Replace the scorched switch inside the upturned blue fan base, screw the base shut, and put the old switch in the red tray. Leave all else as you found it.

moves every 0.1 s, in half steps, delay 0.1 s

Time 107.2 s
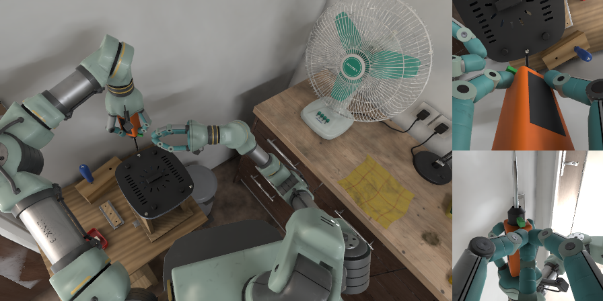C556 R469663367401503489508450414000t500493647i506504647m493504647e584698349 L453656369499600500433499426040t500529646i522487646m474484646e416613311

R458496506
R469496504
R473496503
R477496502 Li470515481m533523477
R488494498
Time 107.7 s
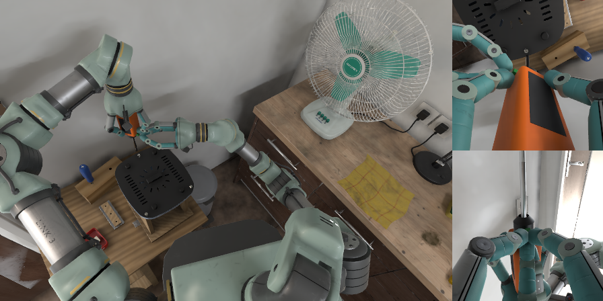C556 R461663369401503490507450414000t500493647i506504648m494503646e576696350 L452656369499600500433500426040t500529646i521488646m474485646e416613311

R520494490m504499498
R554494482
R596494478t500504498e576520486
R625494484 L506498499502504502500
R641496507 L505498497502528502500
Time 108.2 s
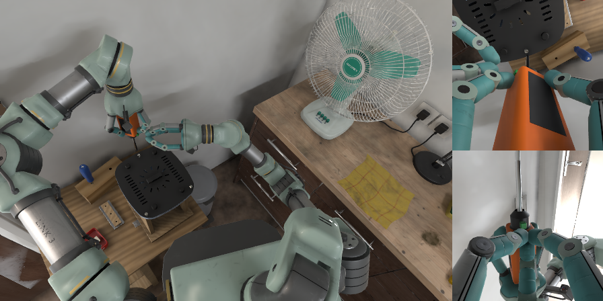C556 R469663367401503490507450414000t500493647i506504648m493504647e580697349 L452656369499600500433500426040t500529646i521488646m474485646e416613311

R642496532 L505502497500556500500
R638496556 L504504499500580500500
R636494567 L504508499500590500500
R632494573 L504508499500594500500
R634492573 L503508496500594500500
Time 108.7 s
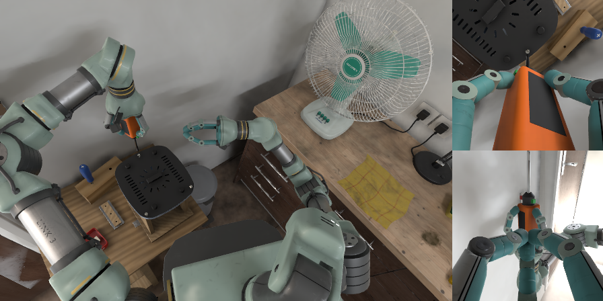C556 R495663376401504490507450414000t500493647i506504648m493504647e601697347 L453658369499600501409499459040t500529646i521488646m474485646e416613311

R632492573 L503506496500596500500
R627492570 L503506496500590500500
R592494551 L503504496500568500500
R554494527 Li471516482m534522477
hold
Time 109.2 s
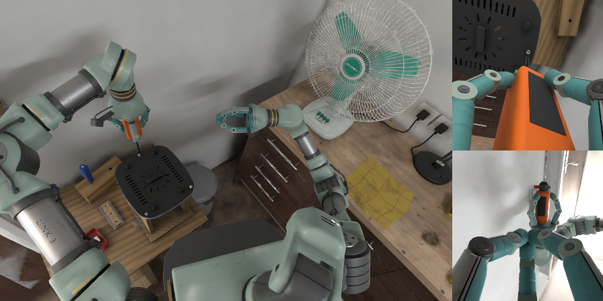C556 R519662389401504490507450414000t500493647i506504648m493504647e616691346 L454660369499600501401499515040t500529646i521488646m474485646e415612310

Rm504499498
hold
hold
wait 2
R498498500 L498496498
hold
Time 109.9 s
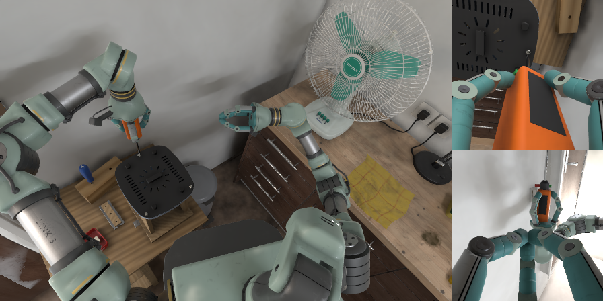C556 R520662390401504490507450414000t500493647i506505648m493504647e617691346 L454660369499600501402499519040t500529646i521488646m474485646e415612310

hold
hold
hold
L499500496
Rt500504498m505498498 L497502493
L497508493
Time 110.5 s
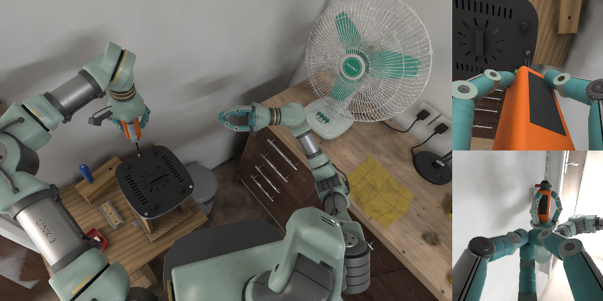C556 R520662390401504490507450414000t500493647i506505648m493504647e617691346 L453660369499600501402499519040t500529646i521488646m474485646e415612310

L497510495
L499514496
L500514498
L501512496
L501514496
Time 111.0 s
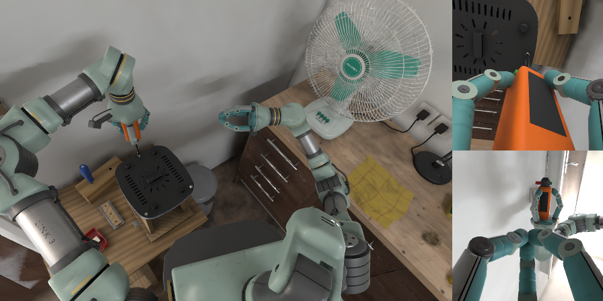C556 R520662390401504490507450414000t500493647i506505648m493504647e617691346 L453662369499600501402499519040t500529646i521488646m474485646e414613310

R498498498 L498516498
L498516498
L498518498
hold
L498518498
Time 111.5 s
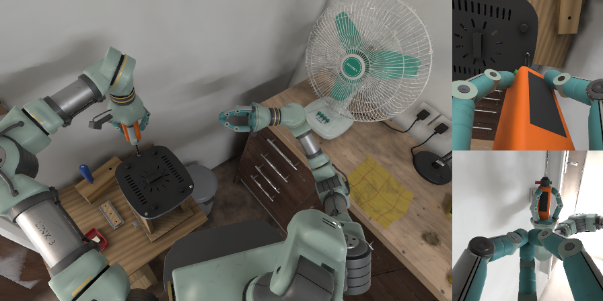C556 R520662390401503490507450414000t500493647i506505648m493504647e617691346 L453663369499600501402499519040t500529646i521488646m474485646e414614310

L498520498
hold
L498520498
Li469517479m534520479
hold
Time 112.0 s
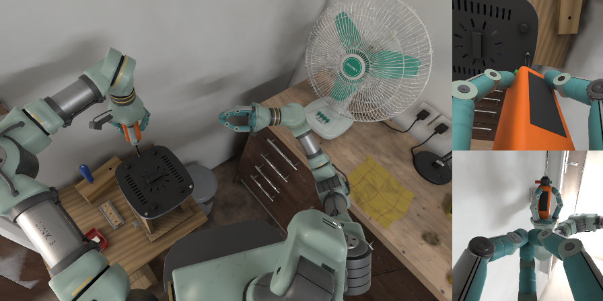C556 R520662390401503490507450414000t500493647i506505648m493504647e617691346 L453663369499600501402499519040t500529646i521488646m474485646e414614310

hold
hold
hold
hold
hold
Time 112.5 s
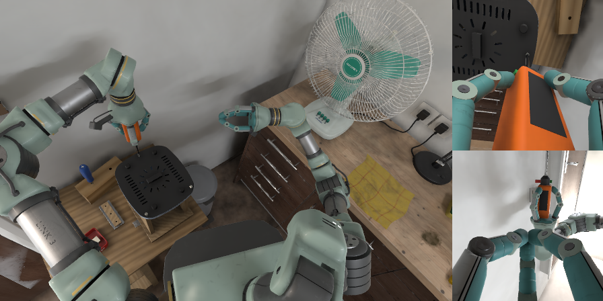C556 R520662390401503490507450414000t500493647i506505648m493504647e617691346 L453663369499600501402499519040t500529646i521488646m475485646e414614310

hold
hold
hold
hold
hold
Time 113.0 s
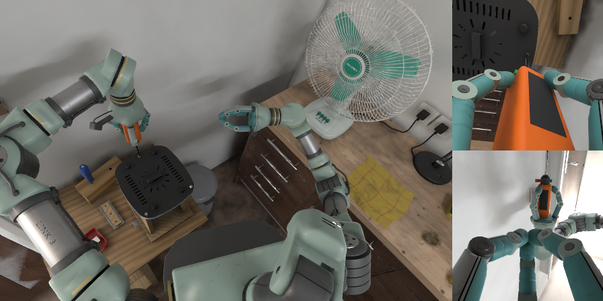C556 R520662390401503490507450414000t500493647i506505648m493504647e617691346 L453664369499600501402499519040t500529646i521488646m475485646e414614310

hold
hold
L501510496500502500500
hold
Li471519480m535519479
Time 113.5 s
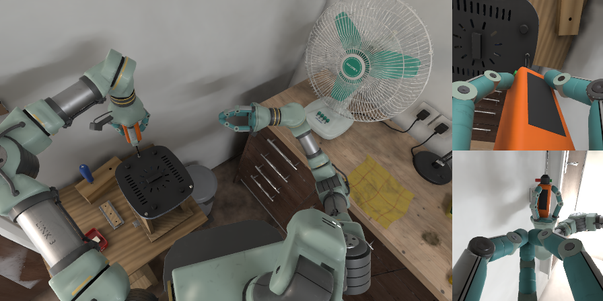C556 R520662390401504490507450414000t500493647i506505648m493504647e617691346 L453664369499600501402499518040t500529646i520487646m473486646e414614310

hold
Li476522481m538515479
hold
Li477523481m540514478
hold
L500506498500498498500
L501502496500486498500
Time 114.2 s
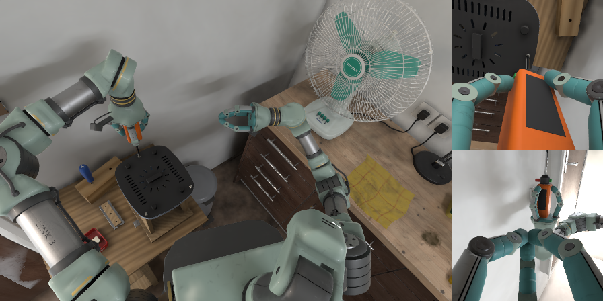C556 R520662390401504490507450414000t500493647i506505648m493504647e617691346 L453664368499600501401499517040t500529646i518486645m471487646e414614310

L501498494500474498500i477524481m540514478
L501496494500466500500
L499494494500468500500
L499492494
L500488492i472520480m536518479
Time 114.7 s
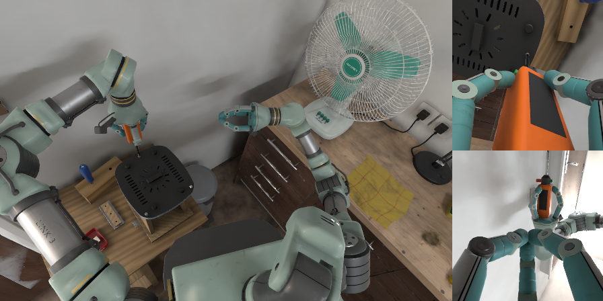C556 R520662390401504490507450414000t500493647i506505648m493504647e617691346 L453664369499600501400499499039t500529646i522489646m476483646e414615310

L499482494
L508468489i470519479m533519479
L524448482500504500500
L558438465500510500500i468518478m532520479
L597458444500516502500m530521480
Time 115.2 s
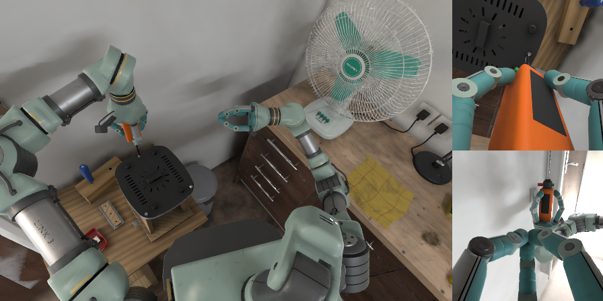C556 R520662390401504490507450414000t500493647i506505648m493504647e617691346 L454660367499600501400500497040t500529646i524491646m478482646e414613309

L626480427498520502500
L644492418498522502500i466516478m530522480
L649496415500522500500
L650496413500522500500
L639504417500520498500
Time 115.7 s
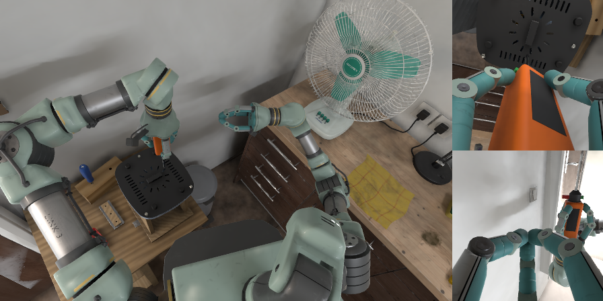C556 R520662390401504490507450414000t500493647i506505648m493504647e617691346 L479656354498600501401498510040t500529646i524490646m478483646e421610314

L615518431498518500500i466515478m529523480
L581524449498512498500
L545518470
hold
hold
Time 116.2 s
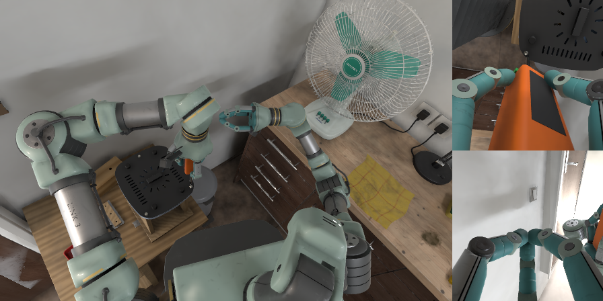C556 R520662390401503490507450414000t500493647i506505648m493504647e617691346 L498660343499600501402499520040t500529646i523490646m477483646e432612324

Li466514478m529524480
hold
hold
hold
hold
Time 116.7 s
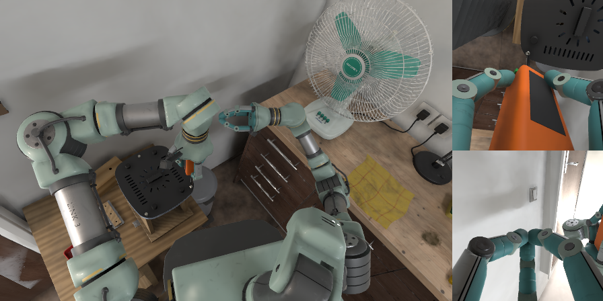C556 R520662390401503490507450414000t500493647i506505648m493504647e617691346 L498660343499600501402499520040t500529646i523489646m476484646e432612324

hold
Rm505498497 L496496497
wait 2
L497500495i466514478m530525479
L497504493
L497510493
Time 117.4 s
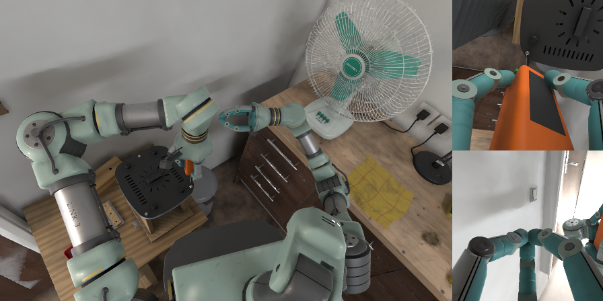C556 R520662390401503490507450414000t500493647i506505648m493504647e617691346 L498660343499600501402499520040t500529646i522489646m476484646e432612324

L497514495
L496516497
Ri493497497 L498514498
L498514498
L498516498
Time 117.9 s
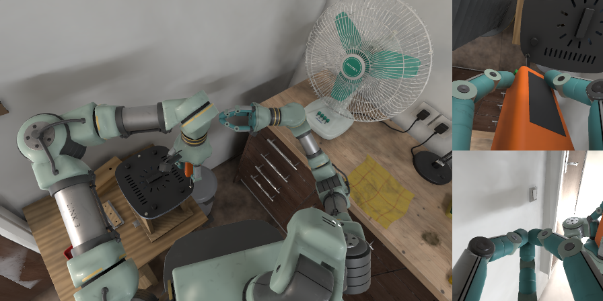C556 R520662390401503490507450414000t500493647i506505648m493504647e617691346 L498662343500600501402499520039t500529646i521488646m475485646e431614324

hold
L498518498
Li470517479m533520479
L496520497
hold
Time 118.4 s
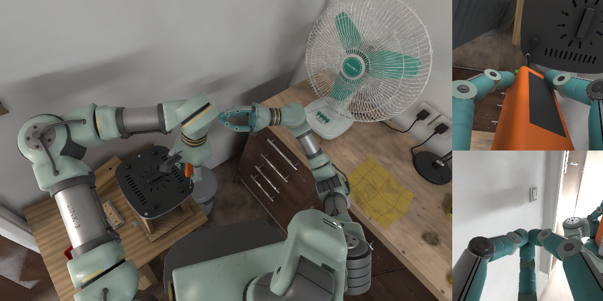C556 R520662390401503490507450414000t500493647i506505648m493504647e617691346 L498663342499600501402499520039t500529646i521488646m475485646e431615324

L496518497
L496520497
hold
hold
hold
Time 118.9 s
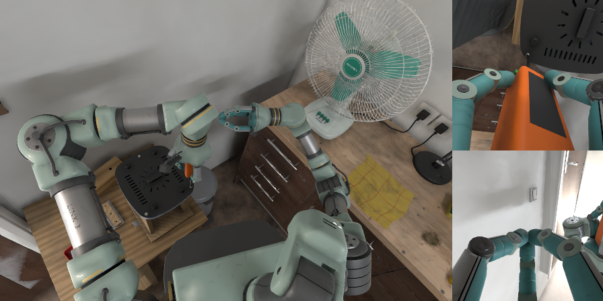C556 R520662390401503490507450414000t500493647i506505648m493504647e617691346 L498663343500600501402499520039t500529646i522488646m476484646e431615324

Ri494497497 L498518498
L498518498500502502500
hold
hold
hold
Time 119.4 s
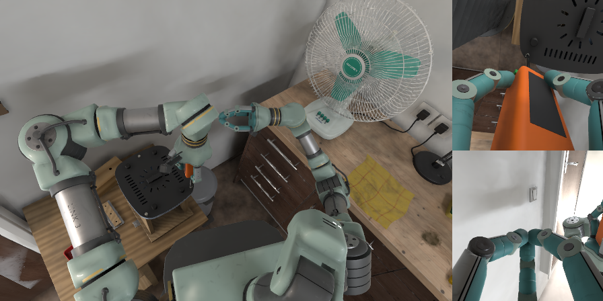C556 R520662390401503490507450414000t500493647i506505648m493504647e617691346 L498664343499600501402499520039t500529646i522488646m476484646e431615324

L496514497
hold
hold
hold
hold
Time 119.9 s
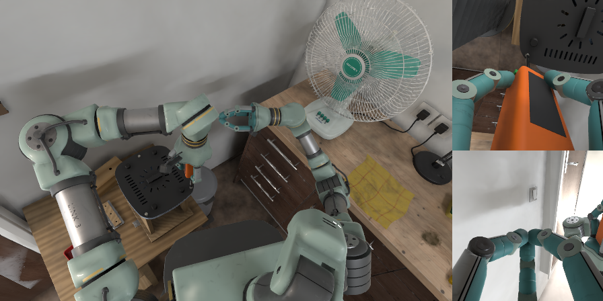C556 R520662390401503490507450414000t500493647i506505648m493504647e617691346 L498664343499600501402499520039t500529646i522488646m476484646e431615324

hold
hold
Li474521481m537517479
hold
hold
hold
